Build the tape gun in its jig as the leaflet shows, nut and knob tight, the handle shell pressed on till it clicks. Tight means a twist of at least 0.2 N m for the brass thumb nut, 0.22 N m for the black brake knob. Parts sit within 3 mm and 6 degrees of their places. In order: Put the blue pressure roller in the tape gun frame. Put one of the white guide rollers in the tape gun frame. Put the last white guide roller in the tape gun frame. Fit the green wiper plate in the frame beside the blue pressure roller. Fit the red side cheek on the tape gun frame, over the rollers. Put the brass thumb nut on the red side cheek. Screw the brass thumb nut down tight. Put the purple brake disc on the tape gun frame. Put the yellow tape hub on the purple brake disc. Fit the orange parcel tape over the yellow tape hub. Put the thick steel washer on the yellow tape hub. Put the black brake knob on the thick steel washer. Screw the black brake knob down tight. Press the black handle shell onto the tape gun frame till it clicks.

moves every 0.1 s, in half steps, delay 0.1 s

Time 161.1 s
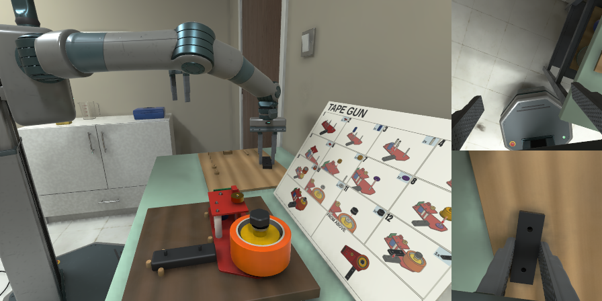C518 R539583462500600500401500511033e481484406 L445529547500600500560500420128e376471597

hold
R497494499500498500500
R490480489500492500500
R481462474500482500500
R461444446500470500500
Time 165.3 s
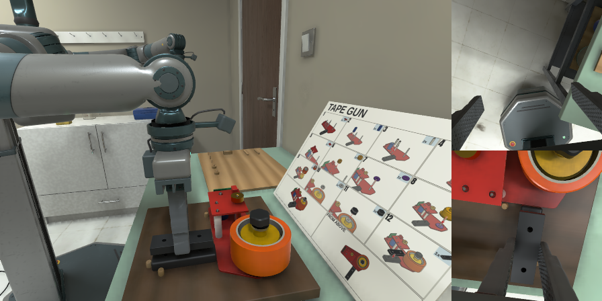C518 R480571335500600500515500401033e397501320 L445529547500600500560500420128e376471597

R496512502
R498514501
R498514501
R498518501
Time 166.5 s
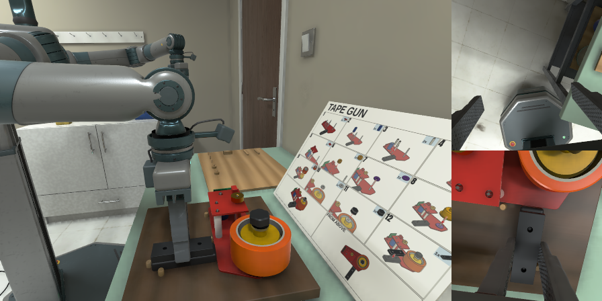C518 R480575335500600499515499401033e397501320 L444529547500600500560500420128e377471596

hold
R498526501
R498518501
R498508501
R499502503503500501510
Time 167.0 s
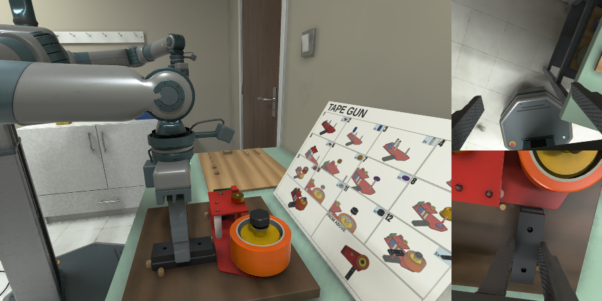C518 R480575335500600499515499401033e397501320 L445529547500600500560500420128e377471596

R499500503
hold
hold
R494488501
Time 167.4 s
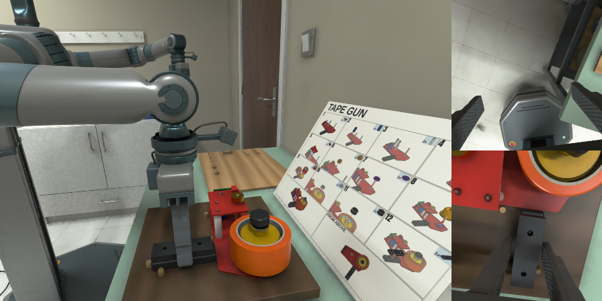C518 R481575335500600500515500401043e397501320 L445529547500600500560500420128e376471597

R496476500
R498458501e504496500
R496424502e502492499
R494392505500500500540e504484498
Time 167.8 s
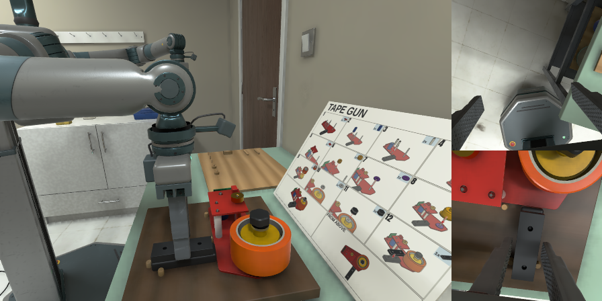C518 R480570335500600500515500401043e396500320 L445529547500600500560500420128e376471597

R486370509500500500540e500464496
R480360514498500501540e504434494
R470358521498500501524e491408491
R462366532e486396493 Le505502496
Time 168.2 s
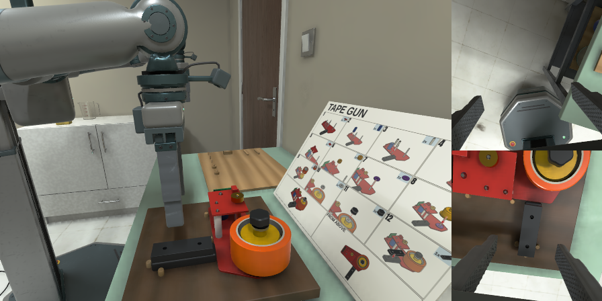C518 R478548337500600499515499401100e395492318 L445529547500600500560500420128e376471597

R456390537e478406495
R454422538e477424498
R465454528e482450500
hold
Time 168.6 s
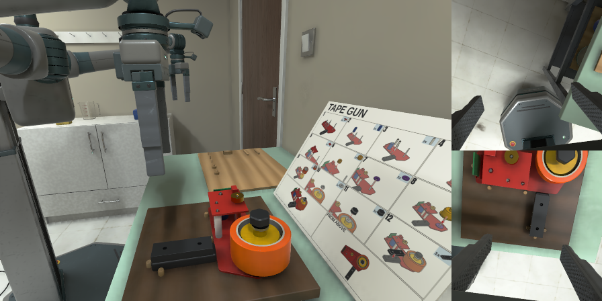C518 R472533342500600499515499401100e391479318 L445528547500600500560500420128e376471597

hold
hold
hold
hold
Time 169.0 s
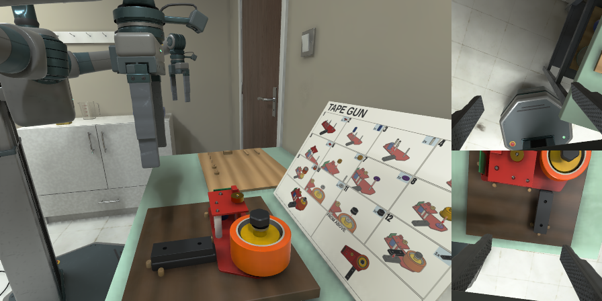C518 R471533343500600499515499401100e390477318 L445529547500600500560500420128e376471597

hold
hold
hold
hold
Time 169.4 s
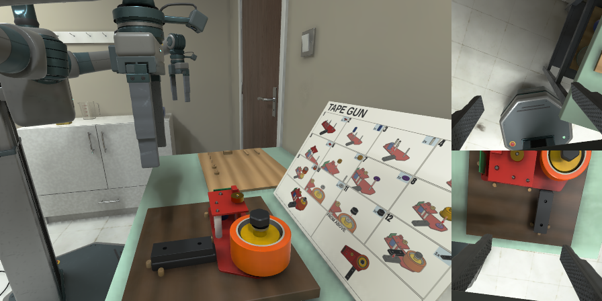C518 R471533343500600499515499401100e390477318 L445529547500600500560500420128e376471597

hold
hold
hold
hold
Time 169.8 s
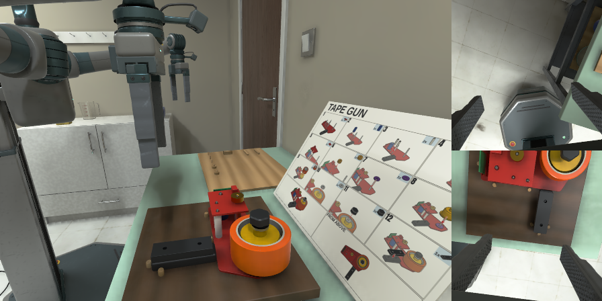C518 R471533343500600499515499401100e390477318 L445529547500600500560500420128e376471597

done
